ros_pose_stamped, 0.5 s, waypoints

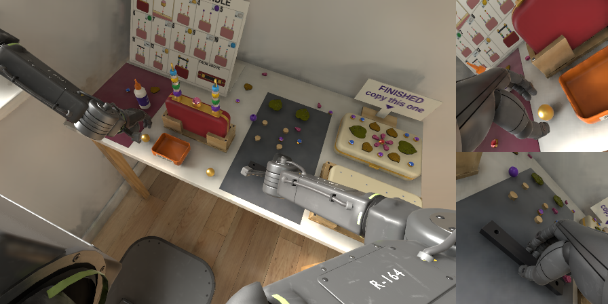R 482 -245 14, 0 0 -100, 100 -1 0, 16, tips 13 24 104, 19 52 105, 5 52 105, -9 36 47, -18 35 43. L 425 166 41, -1 0 -100, -99 -17 1, 45, tips 13 -11 104, 20 -68 105, 6 -68 105, -8 -34 55, -18 -33 50. Base. Camera 149 -219 644, 47 17 -87, 41 -91 4
right_pose: {position: {x: 0.4822, y: -0.2448, z: 0.0141}, orientation: {x: 0.709, y: 0.705, z: 0.001, w: 0.002}}
right_gripper: {position: 0.0157}
right_thumb: {thumb_x: 0.0131, thumb_y: 0.0239, thumb_z: 0.1044}
right_index: {index_x: 0.0194, index_y: 0.0521, index_z: 0.1054}
right_middle: {middle_x: 0.0049, middle_y: 0.0522, middle_z: 0.1053}
right_ring: {ring_x: -0.0087, ring_y: 0.0358, ring_z: 0.0471}
right_little: {little_x: -0.0184, little_y: 0.0348, little_z: 0.0426}
left_pose: {position: {x: 0.4250, y: 0.1655, z: 0.0412}, orientation: {x: 0.765, y: -0.645, z: -0.002, w: 0.003}}
left_gripper: {position: 0.0452}
left_thumb: {thumb_x: 0.0127, thumb_y: -0.0105, thumb_z: 0.1043}
left_index: {index_x: 0.0199, index_y: -0.0684, index_z: 0.1049}
left_middle: {middle_x: 0.0056, middle_y: -0.0682, middle_z: 0.1053}
left_ring: {ring_x: -0.0084, ring_y: -0.0337, ring_z: 0.0553}
left_little: {little_x: -0.0179, little_y: -0.0329, little_z: 0.0499}
base: {forward: 0.0000, left: 0.0000, turn_left: 0.000}

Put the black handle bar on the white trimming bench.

right_pose: {position: {x: 0.4819, y: -0.2445, z: 0.0113}, orientation: {x: 0.709, y: 0.705, z: 0.000, w: 0.001}}
right_gripper: {position: 0.0335}
right_thumb: {thumb_x: 0.0129, thumb_y: 0.0135, thumb_z: 0.1041}
right_index: {index_x: 0.0193, index_y: 0.0646, index_z: 0.1052}
right_middle: {middle_x: 0.0049, middle_y: 0.0641, middle_z: 0.1052}
right_ring: {ring_x: -0.0087, ring_y: 0.0348, ring_z: 0.0496}
right_little: {little_x: -0.0184, little_y: 0.0348, little_z: 0.0436}
left_pose: {position: {x: 0.4254, y: 0.1654, z: 0.0412}, orientation: {x: 0.765, y: -0.645, z: -0.002, w: 0.003}}
left_gripper: {position: 0.0453}
left_thumb: {thumb_x: 0.0127, thumb_y: -0.0101, thumb_z: 0.1044}
left_index: {index_x: 0.0197, index_y: -0.0689, index_z: 0.1049}
left_middle: {middle_x: 0.0052, middle_y: -0.0687, middle_z: 0.1046}
left_ring: {ring_x: -0.0084, ring_y: -0.0336, ring_z: 0.0553}
left_little: {little_x: -0.0178, little_y: -0.0330, little_z: 0.0497}
base: {forward: 0.0001, left: 0.0000, turn_left: 0.000}
